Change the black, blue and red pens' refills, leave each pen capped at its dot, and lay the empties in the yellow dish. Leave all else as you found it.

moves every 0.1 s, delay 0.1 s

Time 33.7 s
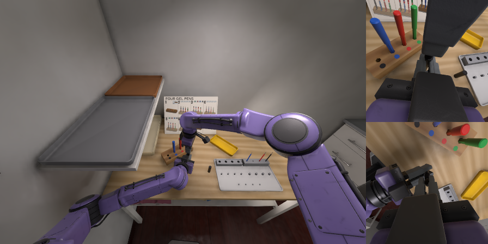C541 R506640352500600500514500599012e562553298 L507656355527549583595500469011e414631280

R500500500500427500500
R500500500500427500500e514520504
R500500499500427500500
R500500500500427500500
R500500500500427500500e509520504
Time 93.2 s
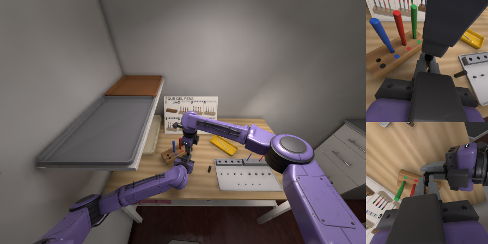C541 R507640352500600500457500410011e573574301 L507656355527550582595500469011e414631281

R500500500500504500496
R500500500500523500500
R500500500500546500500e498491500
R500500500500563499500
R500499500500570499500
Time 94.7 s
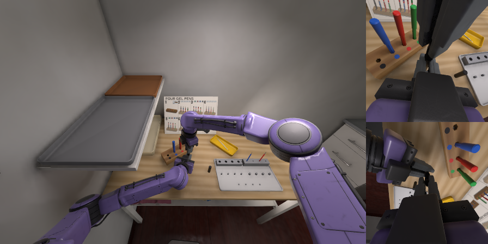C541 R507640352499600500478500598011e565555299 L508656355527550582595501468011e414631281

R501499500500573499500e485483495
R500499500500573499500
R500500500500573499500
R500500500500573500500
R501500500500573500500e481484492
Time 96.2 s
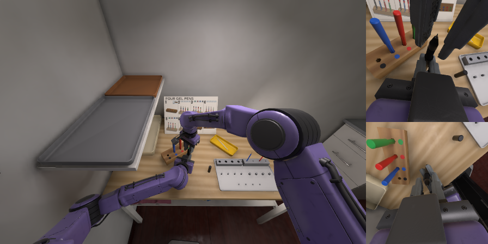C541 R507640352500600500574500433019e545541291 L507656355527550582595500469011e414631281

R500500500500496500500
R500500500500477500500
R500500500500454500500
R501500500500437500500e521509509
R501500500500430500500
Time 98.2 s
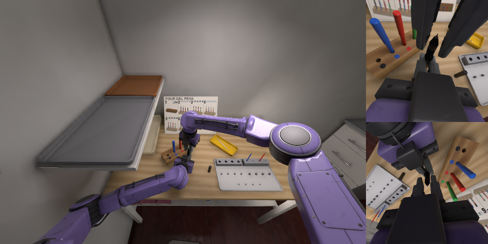C541 R507639352500600500406500535019e569563300 L507656355527550582595500469011e414631281

R500500500500427500500e507519502
R500500500500427500500
R500500500500427501500e506521502
R500500500500427501500
R500501500500431500500
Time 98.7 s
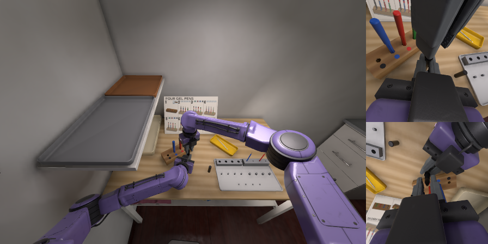C541 R507639352500600499423499436019e572571301 L507656355527550582595500469011e414631281

R500500500501450500500e504513500
hold
R500500500500490500500
hold
hold
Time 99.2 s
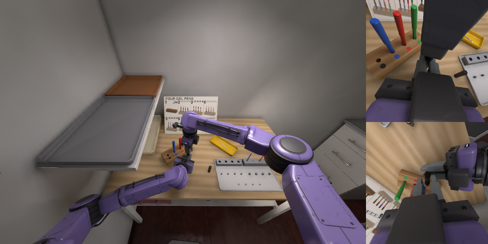C541 R507640352500600500458500409019e572574301 L507656355527550582595500469011e414631281

hold
R500500499500500500488
hold
hold
hold
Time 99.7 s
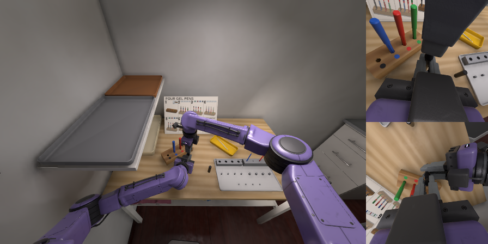C541 R507640352500600500458500409012e572574301 L507656355527550582595500469011e414631281

R500500500500513500500
R500500500500535500504
R500500500500556500500e497488500
R500499500500567500500
R500499500500571500500
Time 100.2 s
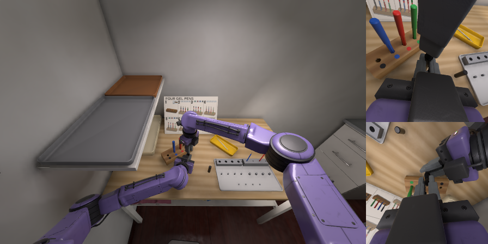C541 R507640352500600500419500441012e572571301 L507656355527550582595500469011e414631281

R500499500500572500500e494481499
R500500500500573500500
R500500500500573500500e493482498
R500500500500574499500
R500499500500573499500e491482497
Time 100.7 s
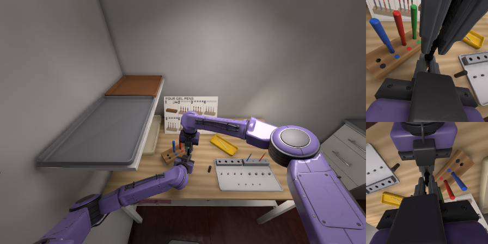C541 R507640352500600500408500540012e569563300 L507656355527550582595500469011e414631281

R500499500500573499500
R501499500500573500500
R501500500500573500500e488481496
R501499500500573500500
R501499500500573499500e486483495
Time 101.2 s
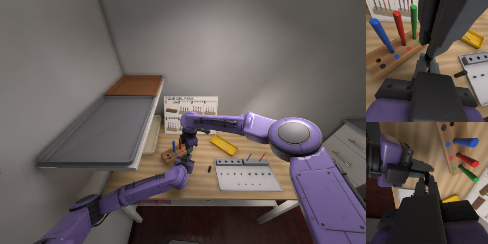C541 R507640352500600500488500599011e564555299 L508656355527550582595501468011e414631281

R500499500500573499500
R500500500500573499500
R500499500500573500500
R500499500500574500500e484485493
R501499500500573500500
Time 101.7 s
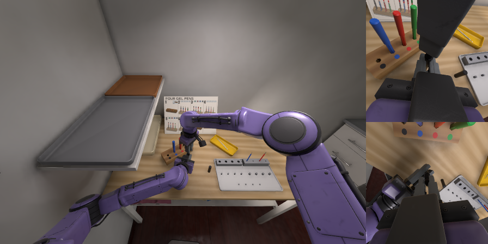C541 R507640352500600499580501560011e557548296 L508656355527550582595501469011e414631281

R501500500500573499500
R501499500500573499500
R500499500500573499500
R500499500500573500500
R500499500501561500500e482492492
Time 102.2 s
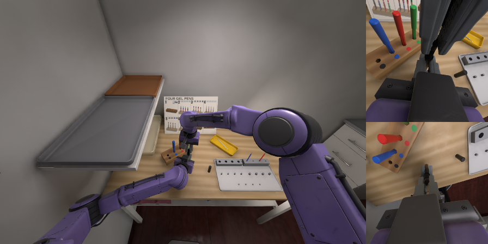C541 R507640352500600499592500462013e548543293 L508656355527550582595500468011e414631281

R501499500501539500500
hold
hold
hold
hold
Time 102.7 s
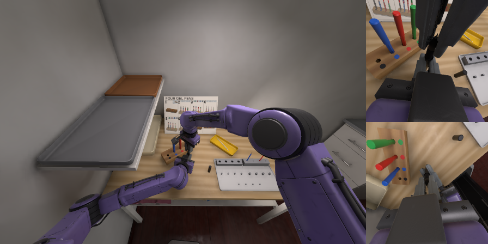C541 R507639352499600500574501433011e546541291 L508655355527550582595501468011e414631281

R500500500500500500514
R500500500500500500511
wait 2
R500498500
R500491500
R501482500500500499508
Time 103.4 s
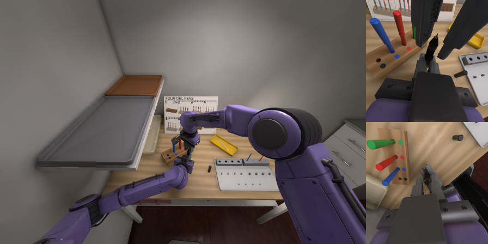C541 R507639352500600500574500433022e546541291 L507655355527550582595500469011e414631281

R503473500500498499500
R507469498499494499500
R516475496499481500500
R527485493499468500500
R536494491500457500500
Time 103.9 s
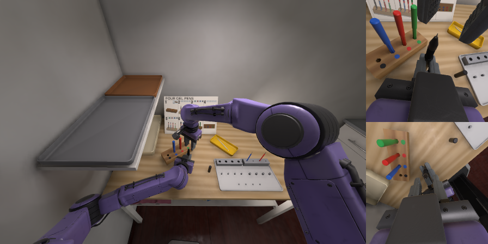C541 R510629352500600500582500442030e551535288 L508655355527550582595500469011e414631281

R541498490500451500500e548492498
R542501489500449500500e551497498
R541503489500448500500
R538507490500448500500
R534511491499449500500
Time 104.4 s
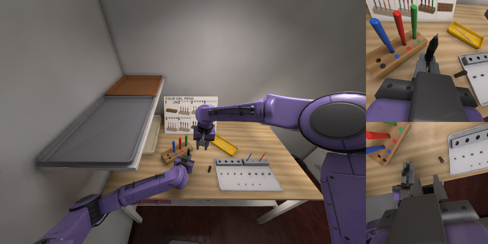C541 R526629348500600501600500508030e571533287 L507656355527550582595500469011e414631281

R532522492499457499500
R529535493500467499500e529520505
R522552494500481500500e517526512
R513564496500491500500e506533518
R506569498
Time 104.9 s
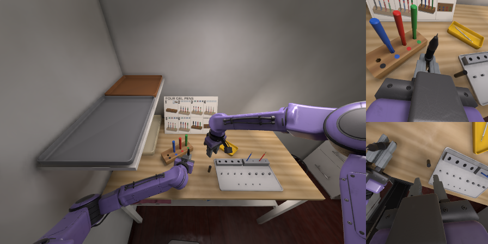C541 R538642345500600500583500555030e581542290 L507655355527550582595500469011e414631281

R502565499
R500551500
R500536500
R500520500
hold
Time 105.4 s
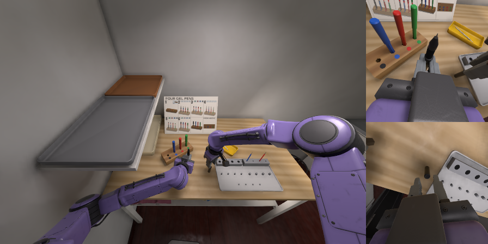C541 R539664344500600499582500557030e578553296 L507656355527550582595500469011e414631281

hold
hold
hold
R500504499
R501508499
R501513499
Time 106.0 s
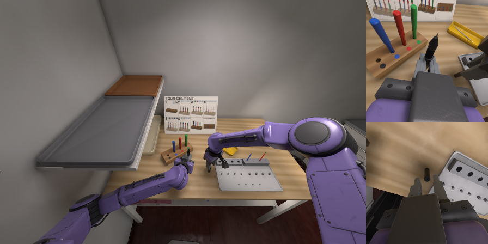C541 R539666344500600500583500556030e577554297 L507656355527550582595500469011e414631281

R500515500
R500515500
R500513500
R500508500
R500504500500500500470
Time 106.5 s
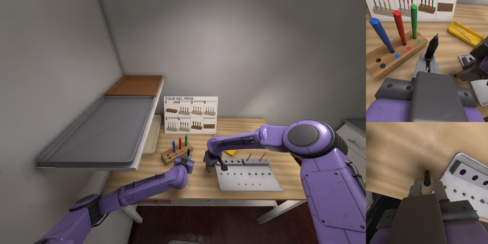C541 R539672344500600500583500556030e576558298 L507656355527550582595500469011e414631281

hold
hold
hold
R500499500
R500492500e505497498
R500481500
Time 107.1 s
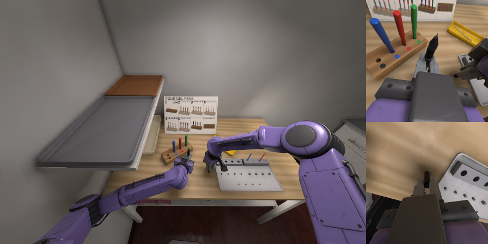C541 R539672344500600500583500556016e576558298 L507656355527550582595500469011e414631281

R500462500
R500444500
R500431499e513460480
R499424499e514460476
R499422499e512463475
